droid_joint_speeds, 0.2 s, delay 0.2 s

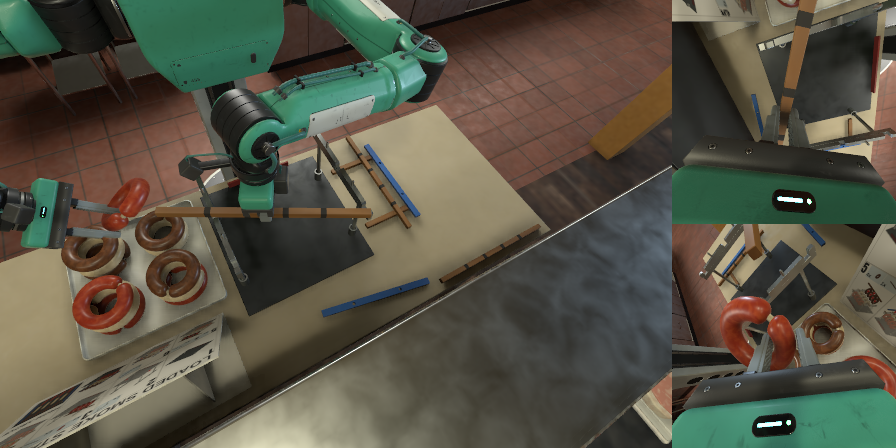R joints 83 89 -88 121 -53 60 143, 446 -327 287, 10 71 -70, 84 -43 -32, 33. L joints 90 8 -77 86 89 -102 -37, 571 -63 341, 0 -1 -100, -91 42 0, 13. Torso joints 685. Base. Camera 885 -121 864, -39 27 -88, 45 89 7

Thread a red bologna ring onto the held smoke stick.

[-0.36, -0.24, -0.06, -0.38, 1.55, -0.10, -1.67, 1.00, 0.00, 0.00, 0.00, 0.01, 0.00, 0.00, 0.00, 1.00, 0.000, 0.000, 0.000, 0.00]
